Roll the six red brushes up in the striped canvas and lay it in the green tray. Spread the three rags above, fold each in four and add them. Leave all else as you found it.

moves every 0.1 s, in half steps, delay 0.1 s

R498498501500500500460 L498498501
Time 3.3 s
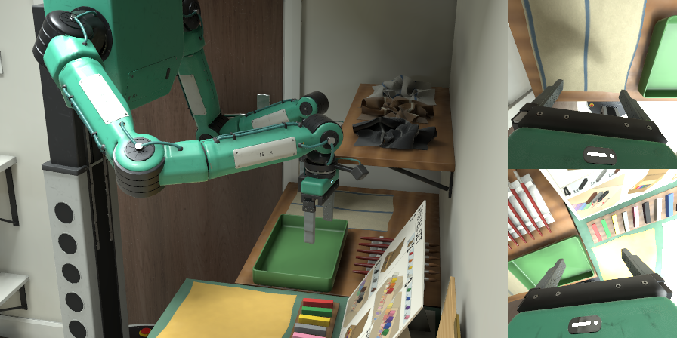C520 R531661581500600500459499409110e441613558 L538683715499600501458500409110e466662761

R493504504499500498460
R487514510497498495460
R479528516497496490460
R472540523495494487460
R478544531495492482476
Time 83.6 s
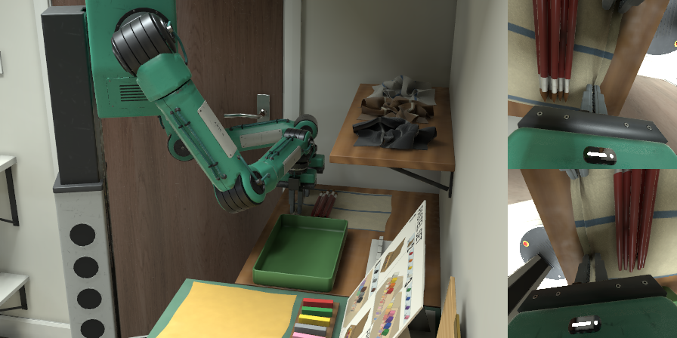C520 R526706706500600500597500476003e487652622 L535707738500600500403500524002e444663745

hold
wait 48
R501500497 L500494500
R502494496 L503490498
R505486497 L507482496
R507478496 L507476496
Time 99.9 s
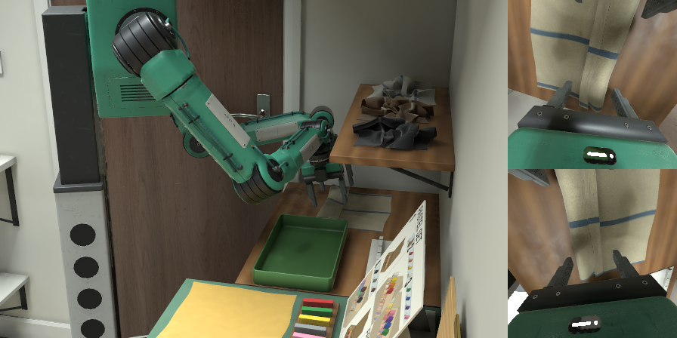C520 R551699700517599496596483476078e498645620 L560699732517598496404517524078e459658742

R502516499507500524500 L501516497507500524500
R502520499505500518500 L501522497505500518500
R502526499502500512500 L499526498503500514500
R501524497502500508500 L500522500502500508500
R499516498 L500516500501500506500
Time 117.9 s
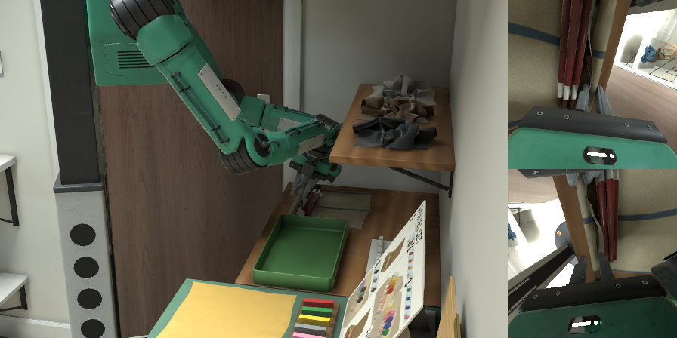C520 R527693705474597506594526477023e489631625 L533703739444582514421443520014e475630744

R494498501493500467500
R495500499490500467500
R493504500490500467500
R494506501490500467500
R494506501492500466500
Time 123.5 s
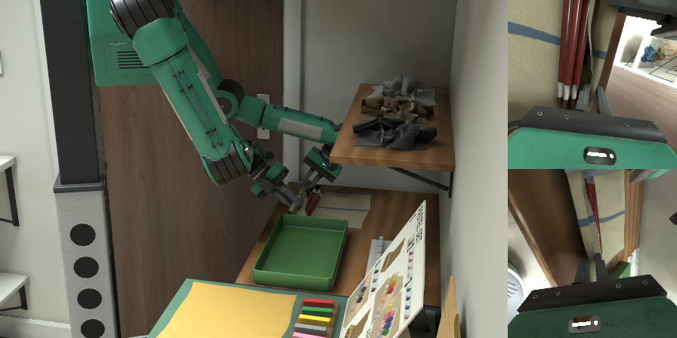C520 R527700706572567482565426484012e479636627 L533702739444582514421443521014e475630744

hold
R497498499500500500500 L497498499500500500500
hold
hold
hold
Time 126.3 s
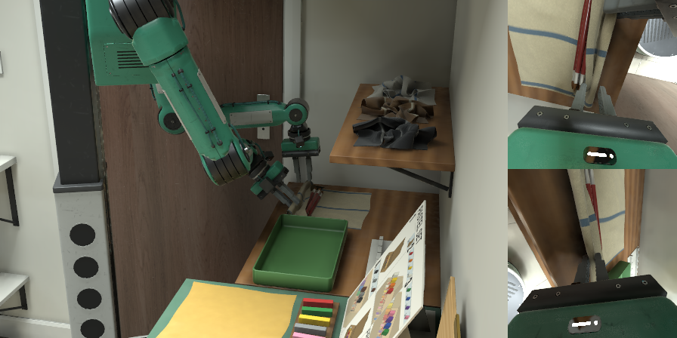C520 R527700706572567482565426484012e479636627 L534695738517598496404518523024e431645754

L494502501491500464500e430504503
L492504502492500466500
L493504500492500466500
L493502500491500464500
L491502500491500464500
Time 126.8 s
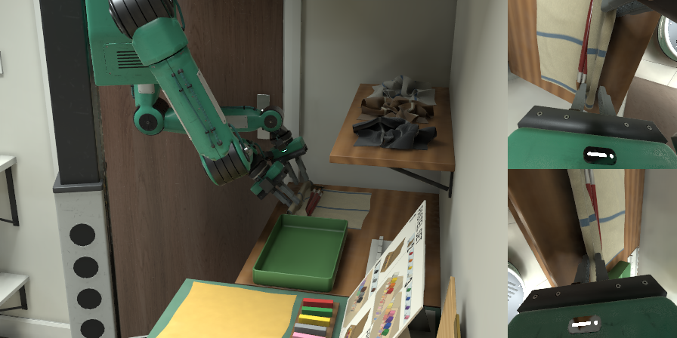C520 R527700706572567482565426484012e479636627 L532697739547587488415549521024e413645755

L491500500492500466500
L491498500492500466500e451492507
L493498500493500472500e462492506
L493500500495500480500
L497498499496500489500
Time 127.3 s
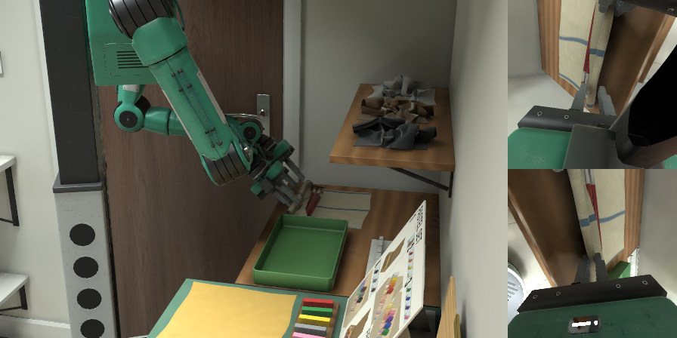C520 R527700706572567482565426484012e479636627 L531697739570569482433572517024e401643758

hold
hold
hold
hold
hold
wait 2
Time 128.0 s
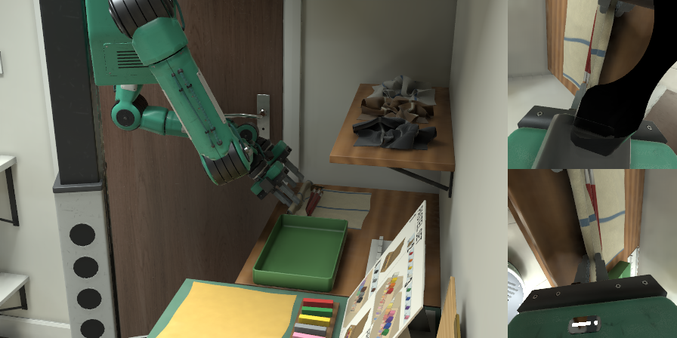C520 R527700706572567482565426484012e479636627 L530697739572567481435574516024e401642759

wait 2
L505506497
L510512494
L515512494
L515512494
L515512494
L513512495
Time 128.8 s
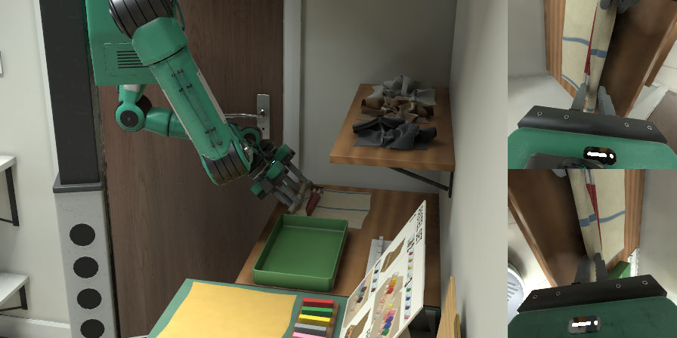C520 R527700706572567482565426484012e479636627 L534700738572567481435574516024e405643758

L507506496
L501502497
hold
hold
L499498498502500499494
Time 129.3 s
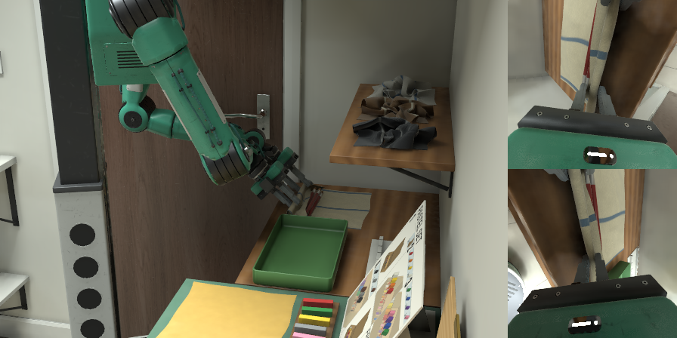C520 R527700706572567482565426484012e479636627 L535702738572567481435574516024e406644758

hold
L499498498500500500494
hold
L499496498500500500496
hold
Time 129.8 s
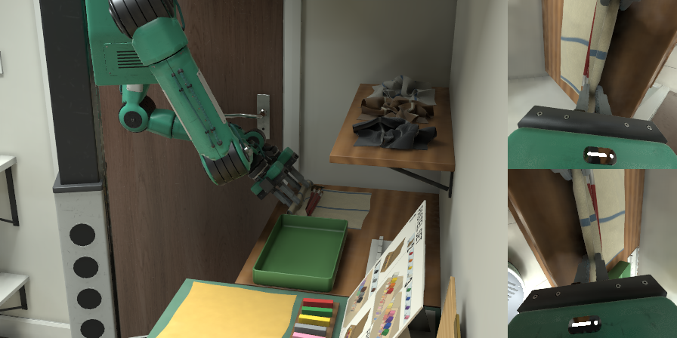C520 R527700706572567482565426484012e479636627 L535702738572567482435574516013e406644758

L499498498500500500496
hold
hold
hold
R499496498500500504500 L499494498500498504500
R499494498503500510500 L499492498503498510500
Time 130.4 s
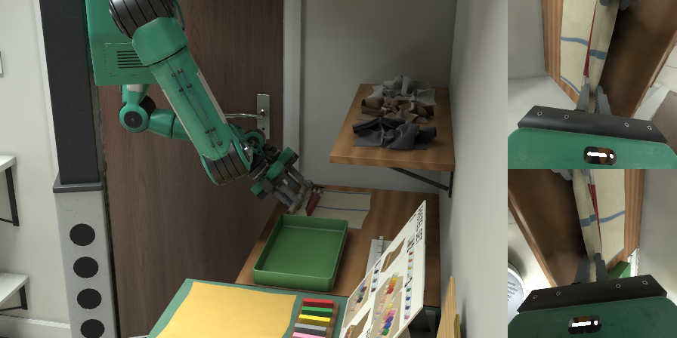C520 R527700706571568482566426484012e479636627 L535702738571568482434573516013e407644757

R501490497504500516500 L499488498504500516500
R502488496505500520500 L501486497506500522500e525506483
R503488498507500524500 L503484498505500525500
R503488498507500524500 L503486498507500524500
R505488497507500524500 L505484497506500522500
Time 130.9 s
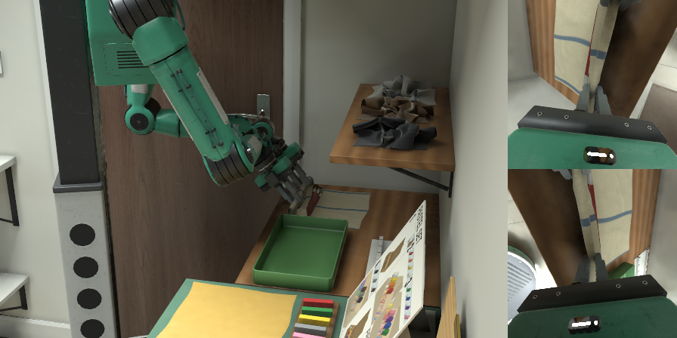C520 R528698705557581485578441481012e481635623 L536699738557581485422559520013e413645755

R507490496506500522500 L507486496506498522500
R509492495506500522500 L509490495505498525500
R510494497507500524500 L509492495505500525500
R510494497507500524500 L509492495504500523500
R510494497507500524500e520490495 L510494494507500524500e557498486
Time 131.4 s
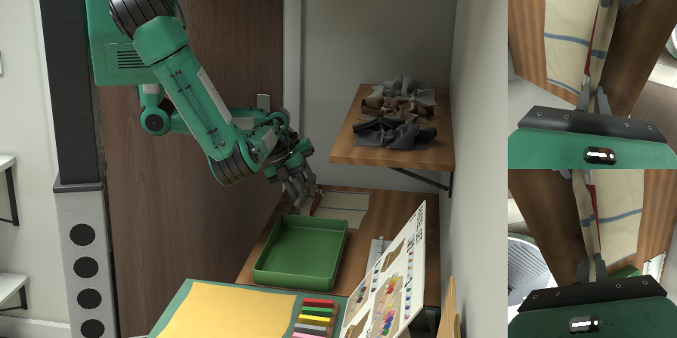C520 R530696705539592490589460478012e484634621 L539697737539592490411540522013e425645754

R511494496506500522500 L512494493507500524500
R513494495506500522500 L512494493506500522500
R511496496507500524500 L513496495504500523500
R512496498507500524500 L513496495505498525500
R516498496506500522500 L515496494507498524504
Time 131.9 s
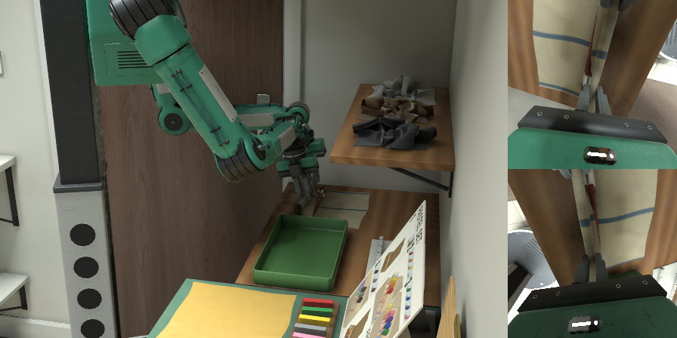C520 R534695704518598495595481476012e489631621 L543696736518598495405519524012e441644751

R518498495507500521500 L517498493506500522500
R518500495507500521500 L518500492505500520500
R518502495505500520504 L520502491505500520500
R518504495505498520500 L519504494506500519500
R519504496506498519500 L519504494504500519500
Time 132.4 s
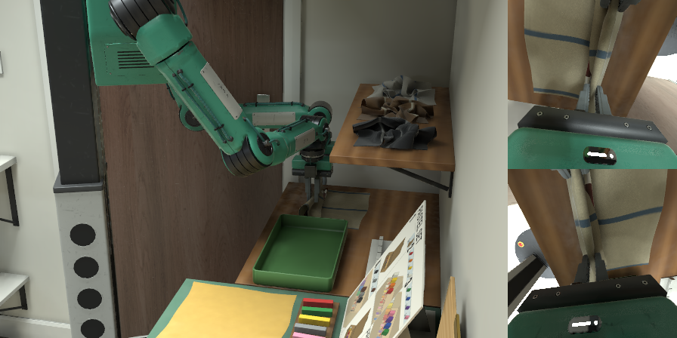C520 R539696702499600500597501476011e493629623 L548697735499600500403499524012e457639748

R519504496506500519500 L519504494504500519500
R518502495505500518500 L518504492505500518500
R514502497503498514500 L517502493504500516500
R510502497504498511500 L512502493501500511500
L504500495500500504500
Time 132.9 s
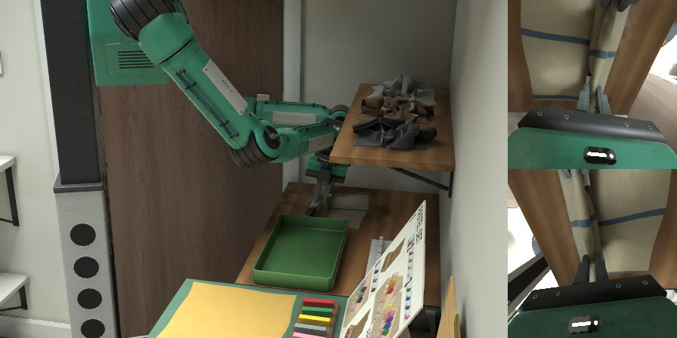C520 R544698701484599504596516476011e496626627 L553698734483599504405483524012e470633745

R498496501501500502500 L499498498
L496498498500498500500
L497498499
hold
hold
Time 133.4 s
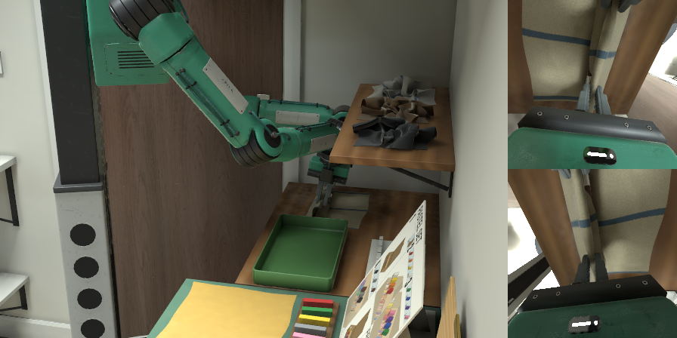C520 R544697701483598504595517476011e497626627 L553698734483598504405482524012e471632745

hold
hold
hold
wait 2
R500500500 L499502498500500500500
R503502498 L502502496
